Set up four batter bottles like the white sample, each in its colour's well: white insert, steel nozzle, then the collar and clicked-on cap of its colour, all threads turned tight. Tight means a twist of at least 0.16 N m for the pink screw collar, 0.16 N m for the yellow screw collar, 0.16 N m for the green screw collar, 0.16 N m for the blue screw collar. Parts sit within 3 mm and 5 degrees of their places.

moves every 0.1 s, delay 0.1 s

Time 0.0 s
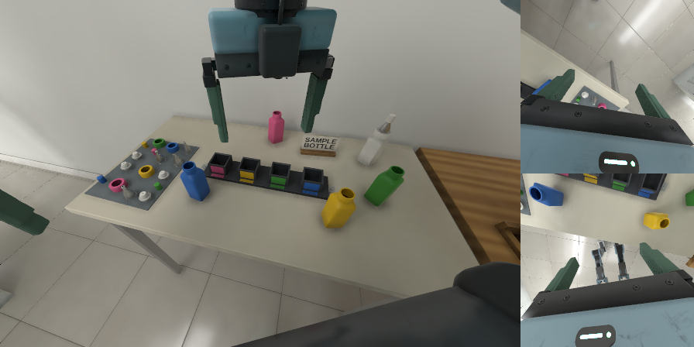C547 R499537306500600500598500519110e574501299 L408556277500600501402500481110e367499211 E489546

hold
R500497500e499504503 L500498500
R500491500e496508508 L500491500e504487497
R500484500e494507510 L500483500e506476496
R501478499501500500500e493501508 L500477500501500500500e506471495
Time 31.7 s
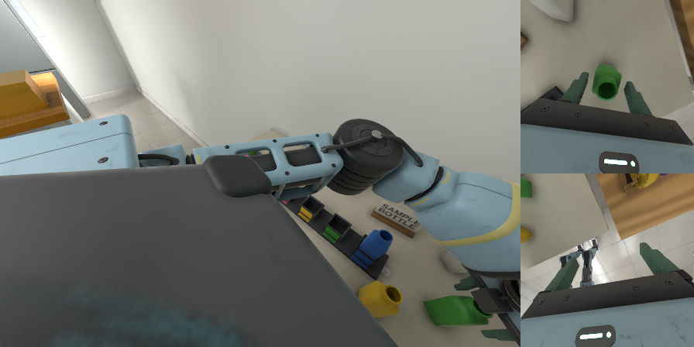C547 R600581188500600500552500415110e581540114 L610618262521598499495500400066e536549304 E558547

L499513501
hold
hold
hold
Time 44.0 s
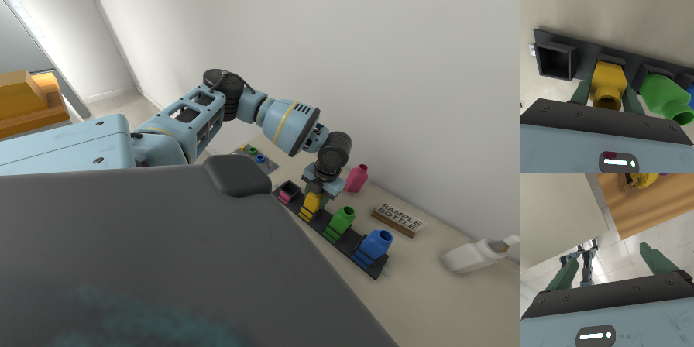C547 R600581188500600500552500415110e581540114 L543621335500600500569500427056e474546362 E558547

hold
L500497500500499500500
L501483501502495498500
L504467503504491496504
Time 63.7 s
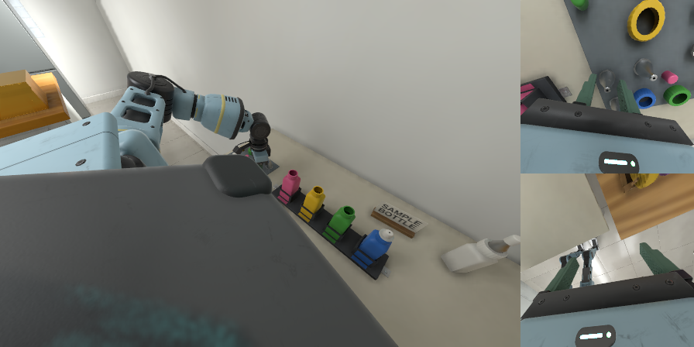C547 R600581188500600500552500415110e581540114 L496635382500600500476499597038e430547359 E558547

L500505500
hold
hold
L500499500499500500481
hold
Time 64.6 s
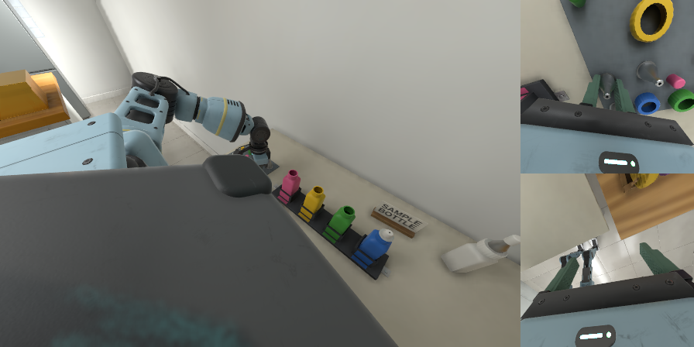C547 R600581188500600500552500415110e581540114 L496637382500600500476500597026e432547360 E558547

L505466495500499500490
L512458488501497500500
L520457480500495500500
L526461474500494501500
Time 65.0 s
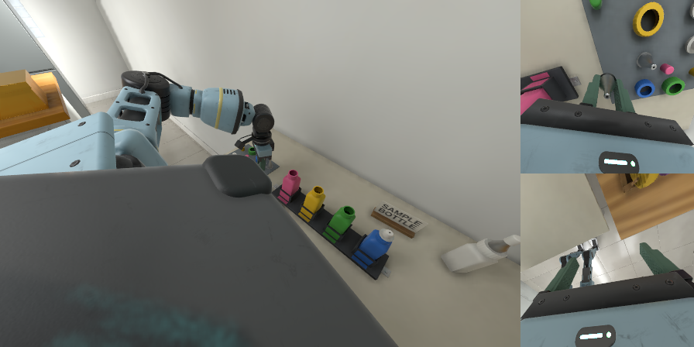C547 R600581188500600500552500415110e582540114 L500623378500600501473499596026e429546359 E558547

L530465470500493501500
L531467469500492500500
L531467469500492499500e526485506
L531468468499493500500
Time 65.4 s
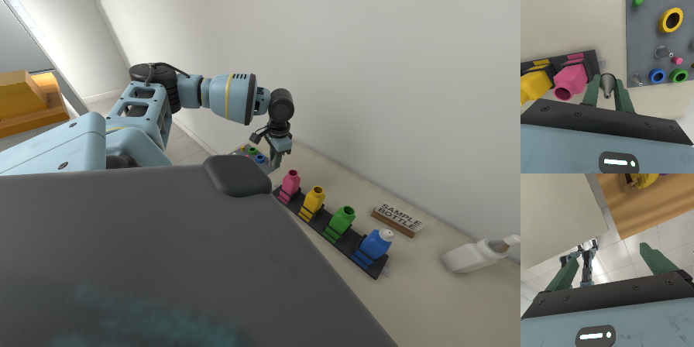C547 R600581188500600500552500415110e581540114 L513607365500600501463499593026e436542361 E558546

L531469467499493500500
L533473466500493500500
L535479464500493500500
L536486463500493500500
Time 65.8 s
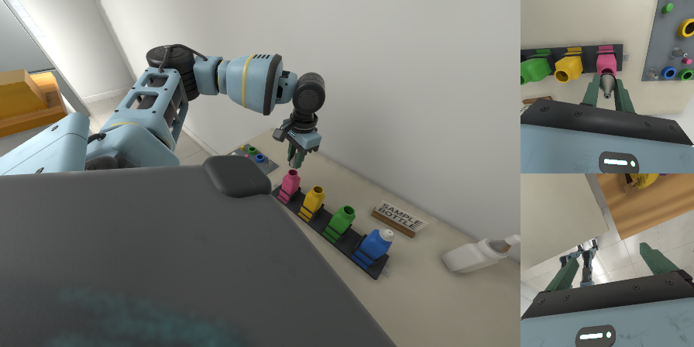C547 R600580188500600500552500415110e581540114 L529592348499600500452499588026e454533362 E558547

L537493462500493499500e544487496
L538499461500493499500e547489493
L539503461500492500500e550493490
L538506460499492500500e549495487
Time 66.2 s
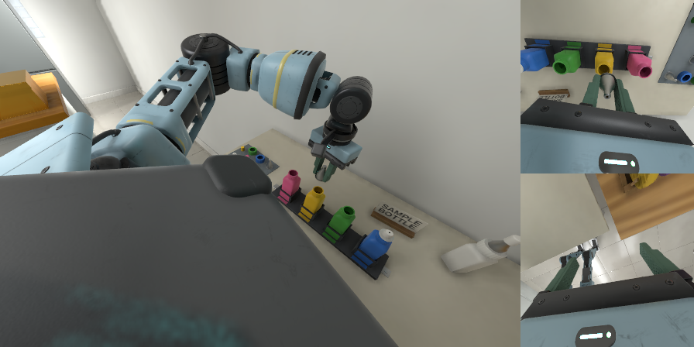C547 R600581188500600500552500415110e581540114 L543592333499600501443499582026e470529361 E558546

L538505460499493499500e547496484
L538505461500493499500e546497481
L538505461500493499500e547499477
L538504461500493499500
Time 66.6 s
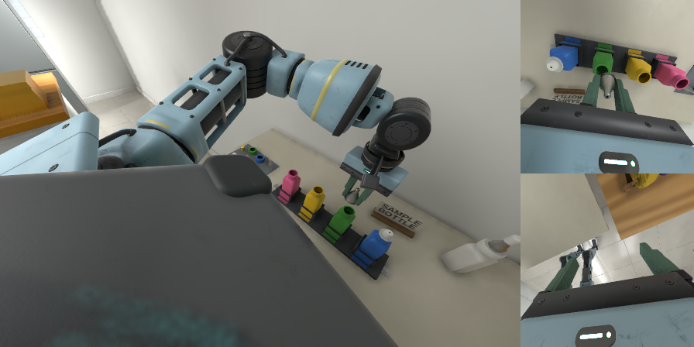C547 R600581188500600500552500415110e581540114 L562594313500600500433500575026e497527351 E558547

L536505462500493500500
L532503467500494499500
L524503475500496499500
L513501487500498499500
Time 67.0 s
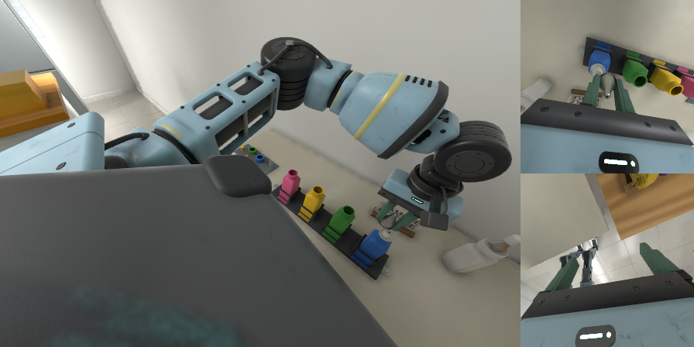C547 R600581188500600500552500415110e581540115 L575595300499600500427500569026e509528342 E558547

L504501497500499500500
hold
L499500501
L499501500500499500500
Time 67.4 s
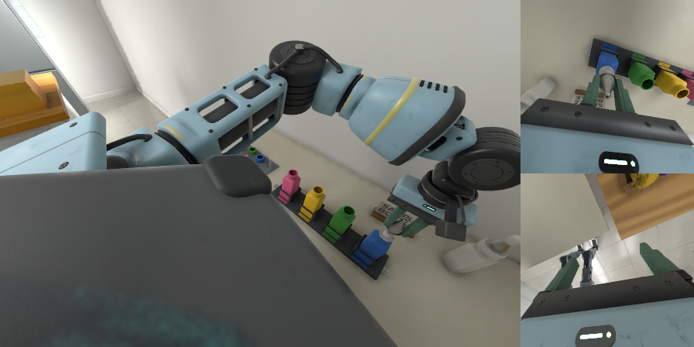C547 R600581188500600500552500415110e581540114 L577596298500600500426500568026e513529339 E558547

L500506500500494500500e500498499
L500512501500489500500
L501513500500486500500
L500513500500486500500
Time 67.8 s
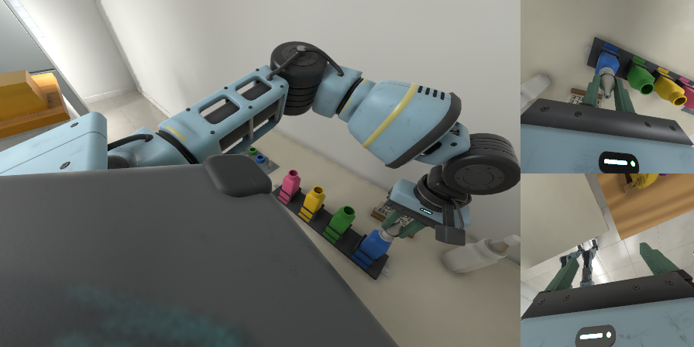C547 R600581188500600500552500415110e581540114 L577599298499600500419500559026e514530339 E558546

L500510500500486499500
L500509500500486499500
L500506500500486500500
L500505500500487500500
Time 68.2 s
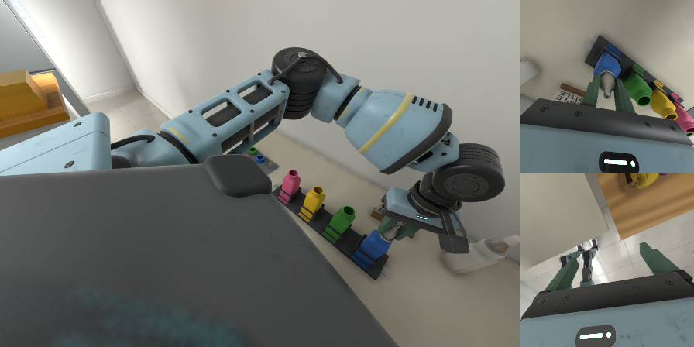C547 R600581188500600500552500415110e582541115 L577603298500600500408500540026e514532339 E558547

L500506500500492500500
L499505500500497501500
hold
hold
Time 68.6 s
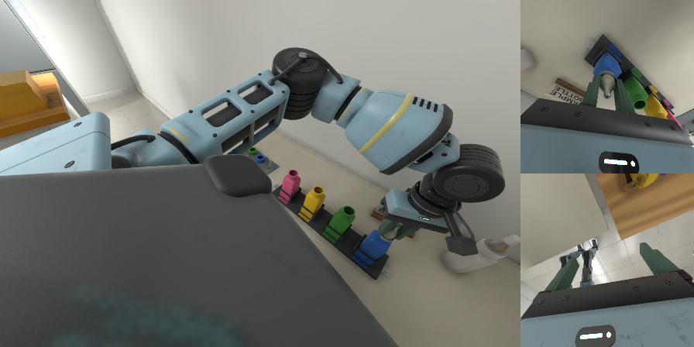C547 R600581188500600500552500415110e582541115 L577603298500600500405500530026e514532339 E558547

L499507501500508500500
L499509501500516500500e501503500
L499509500500520501500
L499508500500520501500
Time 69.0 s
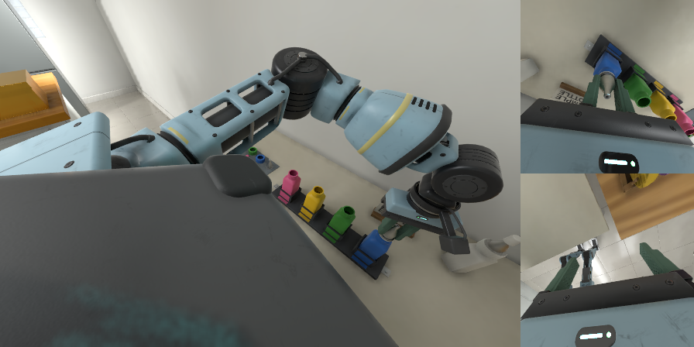C547 R600581188500600500552500415110e582540115 L577604298501600500410501544026e514532339 E558547

L500503500500520501500
L499501501500519501500
L499500500500512501500
hold
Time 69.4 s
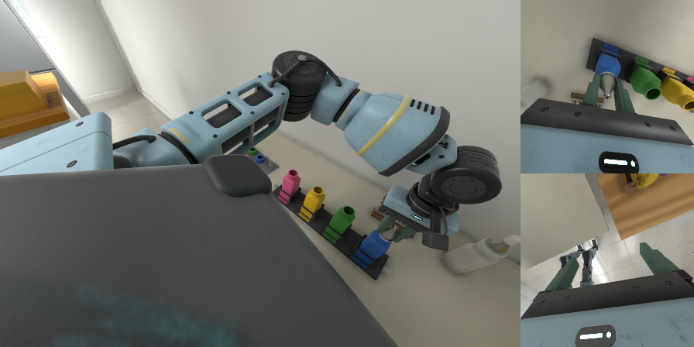C547 R600581188500600500552500415110e581540114 L577604298500600500425500566026e514533339 E558547

hold
L500501500500501500512
hold
L500500500
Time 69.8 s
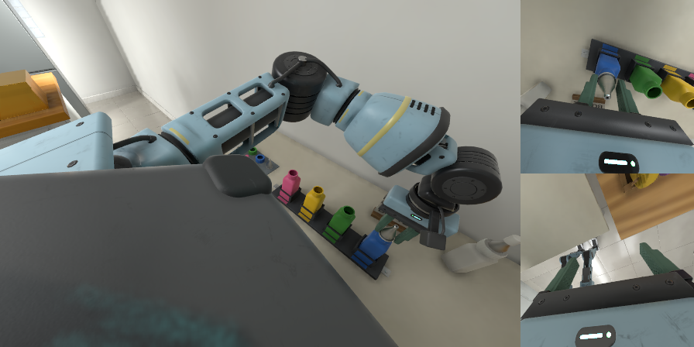C547 R600581188500600500552500415110e581540114 L577604298500600500427500568038e514533339 E558547

hold
L500497500500499500500
L500483501500498500500
L499467502500496500516e494481501
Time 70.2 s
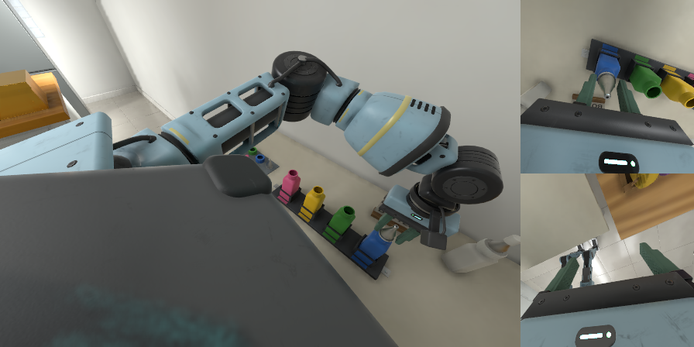C547 R600581188500600500552500415110e581540114 L577603298499600500426499567038e514533339 E558547

L493459510500495500500e487477506
L486461519500495500500e479478512
L478476529500494500500
L473492538500494500500
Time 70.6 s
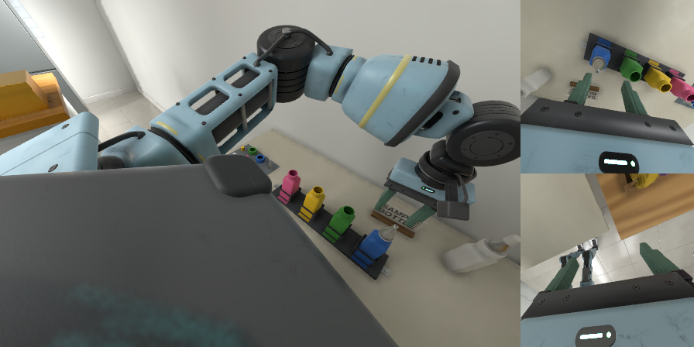C547 R600581188500600500552500415110e581541115 L573587304500600500421500562054e508525342 E558547

L470505541500494501500
L469509541500494501500e463506523
L469512541500495500500e461507521
L470512541500495500500e459507519
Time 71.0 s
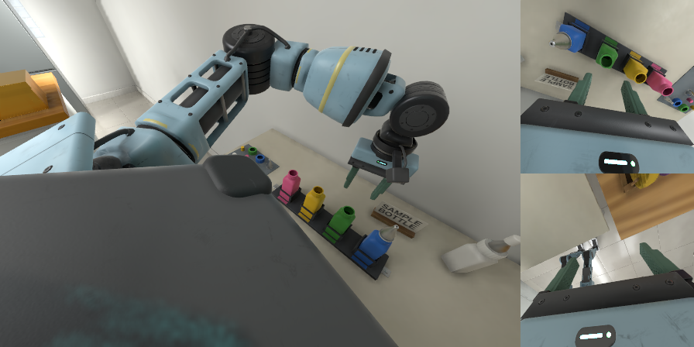C547 R600581188500600500552500415110e581540114 L559588322500600500416500554054e492525352 E558547

L470512540500494500500e463509515
L470514540500494501500e462509513
L470514540500495501500
L470515540501494500500
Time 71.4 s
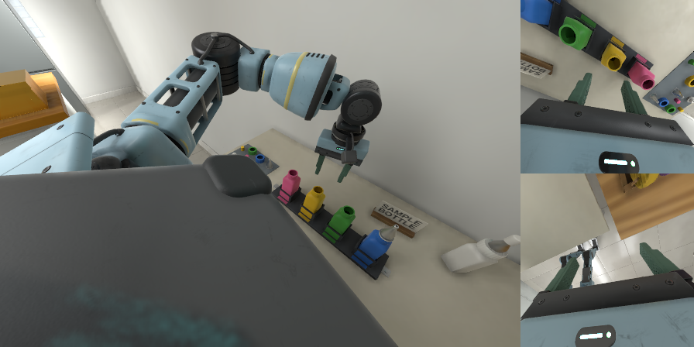C547 R600581188500600500552500415110e581541114 L546594340500600499412500547054e475529360 E558547

L470517539500494500500
L471517539500494500500
L471517540500494500500e470508502
L471518540500495500500e471509501
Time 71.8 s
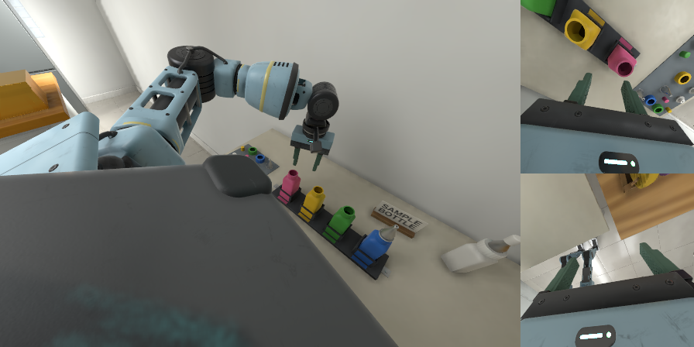C547 R600581188500600500552500415110e581540114 L533602357500600499408500539054e459535363 E558547

L471517539501495500500e475511500
L470518539501494501500e476511499
L471516539500494500500e478507498
L470519539500494500500
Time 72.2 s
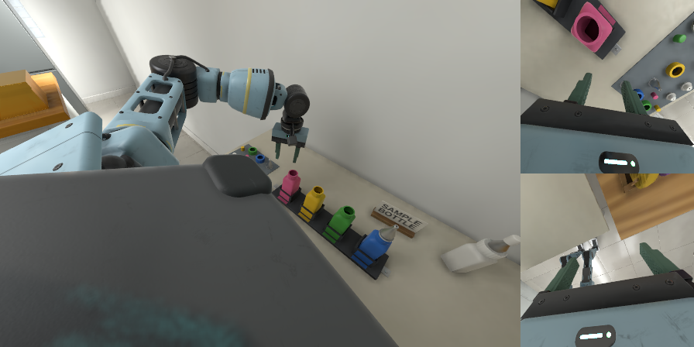C547 R600581188500600500552500415110e581541114 L521609375500600500405500531054e448539363 E558546

L471518539500494500500
L471517540500495500500
L471517539501495501500
L472516538501494500500
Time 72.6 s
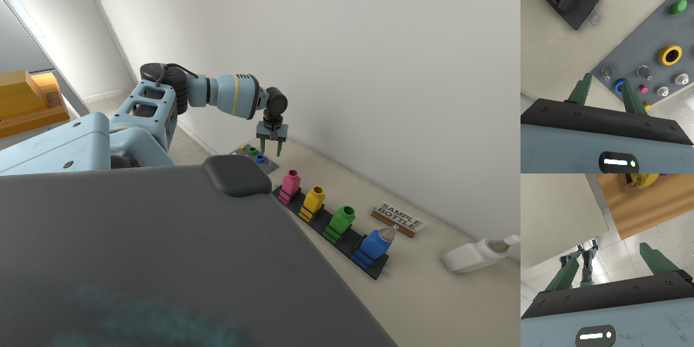C547 R600581188500600500552500415110e581540114 L507617392500600499403500522054e440543362 E558547

L476514532500495500500
L482511524500497500500
L491506513501498500500
hold
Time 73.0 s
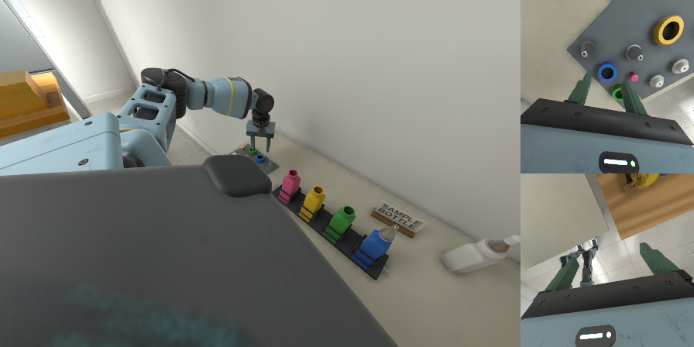C547 R600581188500600500552500415110e581540114 L498623405500600500401500516054e439545362 E558547

hold
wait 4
L501500500
hold
hold
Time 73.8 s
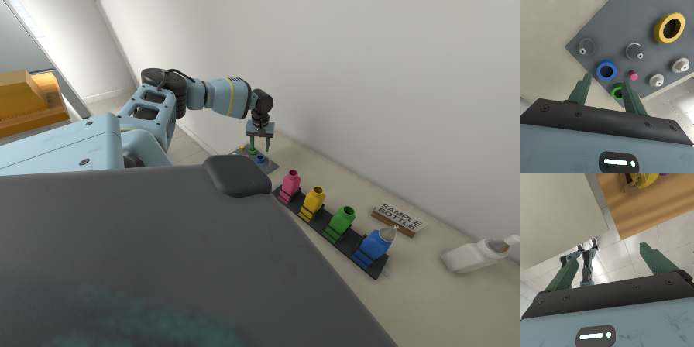C547 R600581188500600500552500415110e581540114 L498623405500600500401500516054e439545362 E558547

hold
L500516499e507500502
L499532499
L499535500
L500529500
